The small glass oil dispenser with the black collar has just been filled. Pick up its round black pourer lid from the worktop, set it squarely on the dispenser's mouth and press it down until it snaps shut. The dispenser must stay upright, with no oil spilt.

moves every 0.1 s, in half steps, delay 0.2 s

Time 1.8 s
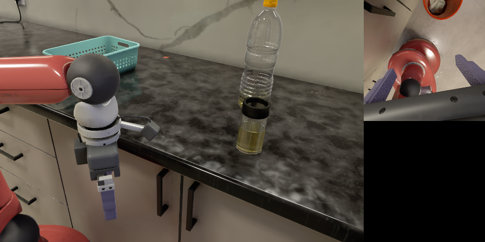C530 R469600350500600500527500404110e387563369

hold
R499494504501498498500
R498484513503496495500
R492468529507490490500
R487454547510486485500
R484442562514482480500
R483436574516478477500
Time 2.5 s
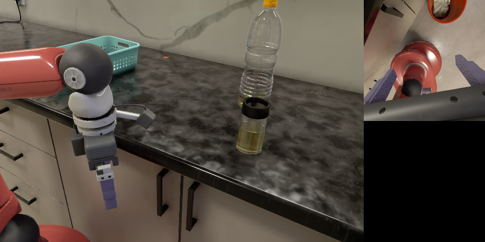C530 R468596354505600503532502405110e385564369

R480438581519476476500
R480442586519476476465
R479448590519476476500
R477456593519476476500
R475468597519476476500
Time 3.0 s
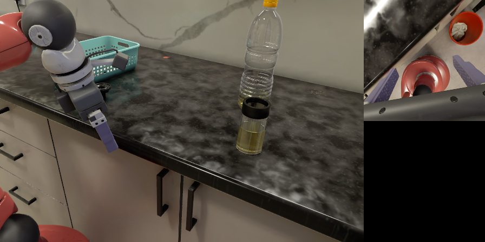C530 R462579378525594523554506416087e373567368

R473478598517478475500e454518500
R473486603517478475500e454520500
R473492603519476476500e456520494
R472496600518476478500
R472500600518478478500
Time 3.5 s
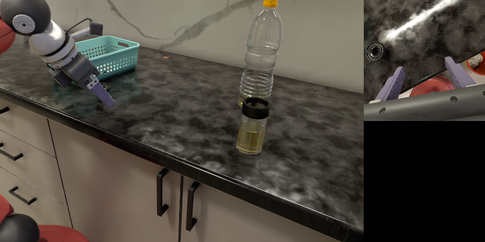C530 R456573402537583541570505428075e363570368

R473504596513482482500
R474508587509486487500
R482508568507492493500
R488506545e490504510
R494504523
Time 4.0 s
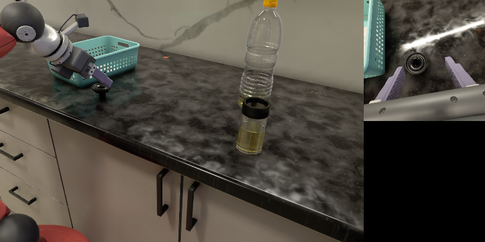C530 R448574429541571557581500442075e354575365

hold
hold
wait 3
R504498498
hold
R504500498
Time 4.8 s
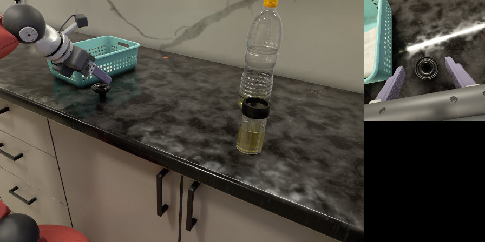C530 R447575432541571558581500442075e354575366

hold
hold
R504502501
R507508505
R509516508
R509522511
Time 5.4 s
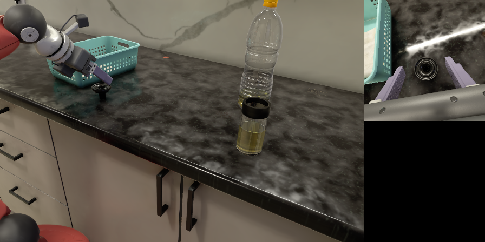C530 R448575432541571558581500442075e354575367

R509524508
R505524503
R503516499
R501510498
R501504498
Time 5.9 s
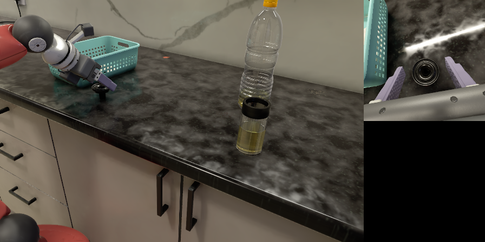C530 R449581434541571558581500442075e353575366

hold
hold
R503500499500500500468
hold
hold
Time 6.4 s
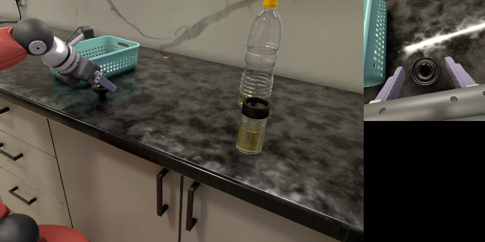C530 R449582434541571558581500442067e353575366

hold
hold
hold
hold
R501500498500500500504
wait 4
R505488496
R509474494
R521454488
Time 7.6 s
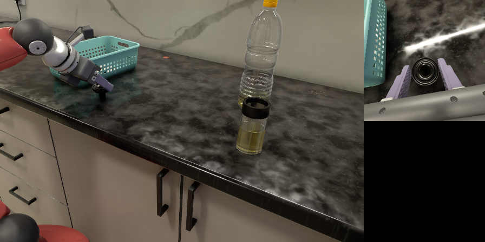C530 R449582434541571558581500442050e353575366

R534440479
R554438467500504500500
R572444455501510498500
R587452448501518498500
R592462444501524498500e554482520
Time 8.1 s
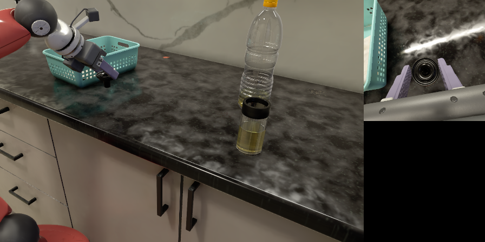C530 R455570430542571557581500441050e362571367

R594470441501528498500
R595474439501532498500
R595474439501532498500
R594474438502532497500
R594474438502532497500
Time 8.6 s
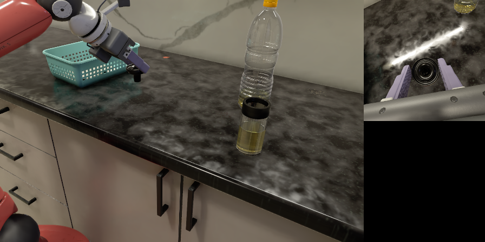C530 R479560415554570547566500425050e377566371

R593474440499532497500
R593476440499530497500
R594478438501530498500
R592482437501532498500
R592486437501532498500
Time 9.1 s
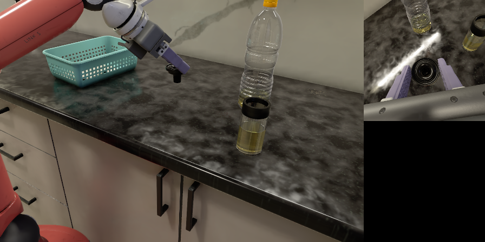C530 R504553399566569530542499409050e395562370

R592488437502530497500
R591492439501528496500
R582496445499522497500
R569498453501516498500
R548500465501510498500
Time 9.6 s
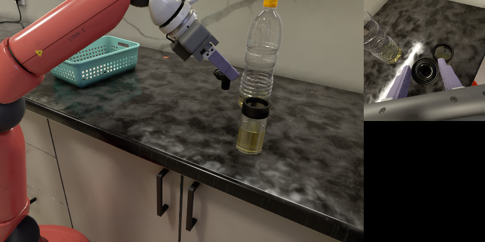C530 R531550382573568510513500401050e423565365

R530500477
R512498489
hold
hold
hold
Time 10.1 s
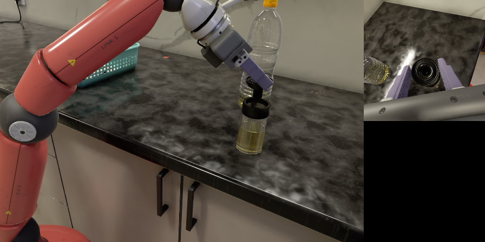C530 R541550375574567506507500400050e432567364

hold
hold
R497498498
R496498499
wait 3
R501504498
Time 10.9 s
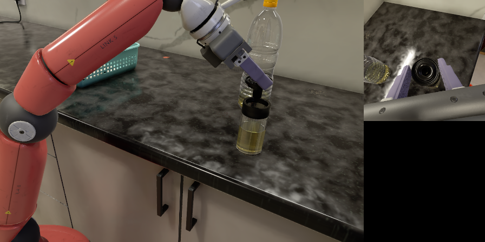C530 R541550376574567506507500400050e432567364

R504510498499500497500
R502518497501500491500
R499524497501500488500
R497526498501502488500
R498526499501500491500
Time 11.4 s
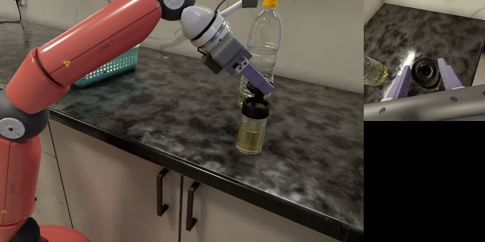C530 R541554375577563506507500400050e424565364

R497520498501500496500
R497514498
R497508498
R494502498
R494502498500500507500
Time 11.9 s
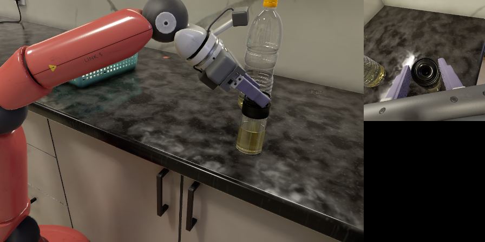C530 R541559375579560506507500400051e417564365

R497502498498500513500
R501506498499500516500
R501504498499500516500
R501504498500500514500
R501504498500500510500
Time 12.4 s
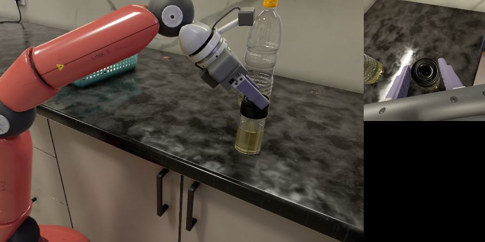C530 R541560375573568505507500400051e424565364

hold
R498500499501500503500
hold
R500500500
R500500500500500500512
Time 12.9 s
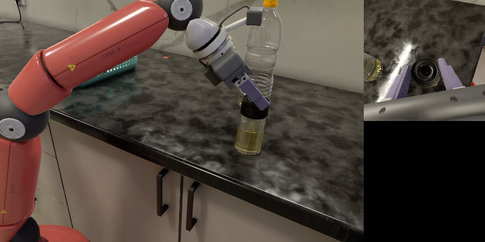C530 R541560375569572505507500400051e428566364

hold
hold
hold
R497496498
R497488498501500498500
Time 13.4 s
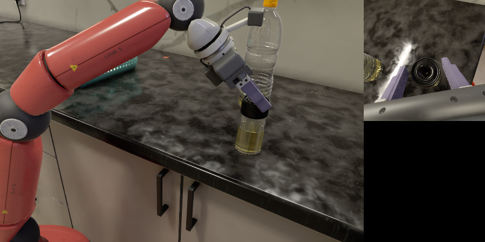C530 R541561375569572505507500400063e429566364

R497480498501500496500
R497480498
R499486497
R499494497
hold
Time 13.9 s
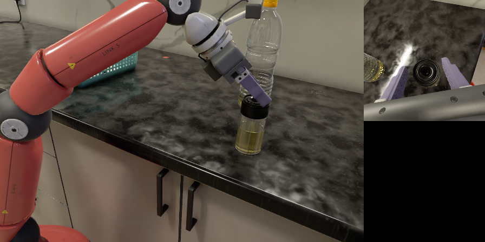C530 R541557375570571505507500400063e430566364

R498498499500500500468
hold
R498500499
hold
hold
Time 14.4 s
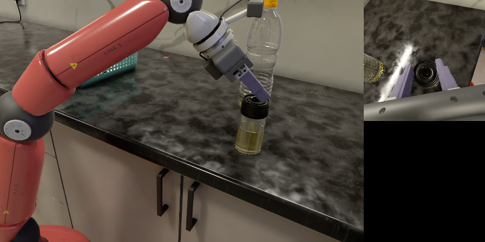C530 R541557375570571505507500400031e430567364

R498504499
R499510497
R501514498
R503518499
R506528499
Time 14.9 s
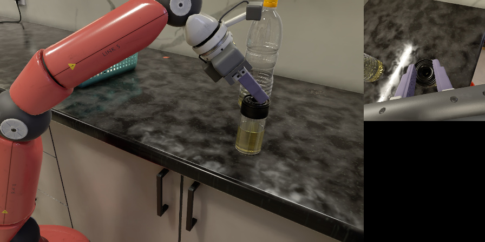C530 R541559375571571505507500400031e428566364

R508536498
R513546499
R516554499
R516556499
hold
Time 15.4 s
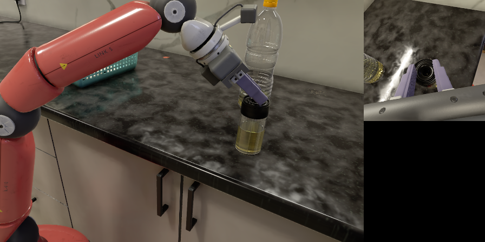C530 R541559375574567505507500400031e424565364

hold
R514546497
R511536498
R507524497
R504514498
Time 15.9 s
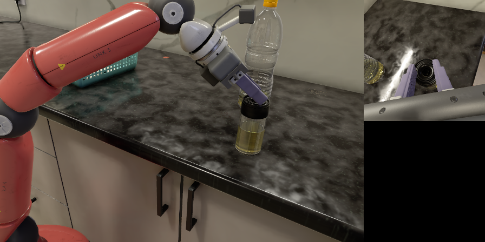C530 R541559375574567505507500400031e425565364

R502504497
R497496498
R489486498
R475474497500500500540
R453468494500500500540
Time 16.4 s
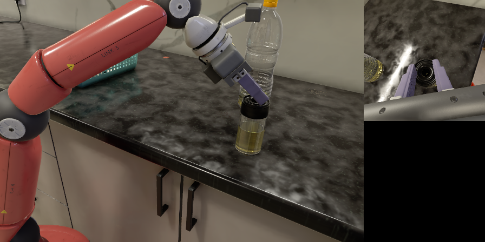C530 R541558375570571505507500400031e428566364

R434464493500500500540
R420466493500500500528
R415470492
R422478493
R440484495
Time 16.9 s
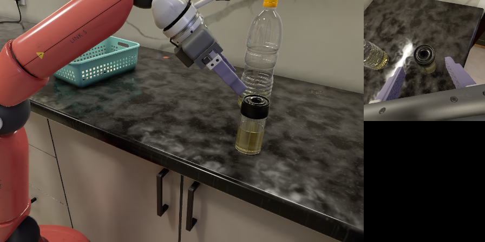C530 R523550374571570505507500400075e415563366

R460492494
R475496495
R487498498
hold
hold
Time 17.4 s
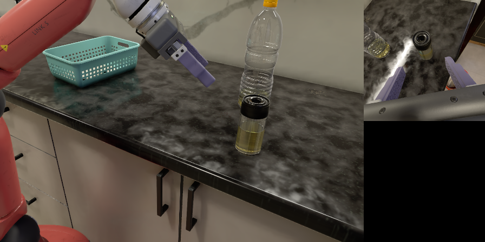C530 R513547373571571505507500400075e406562367

R499500497
hold
hold
hold
hold
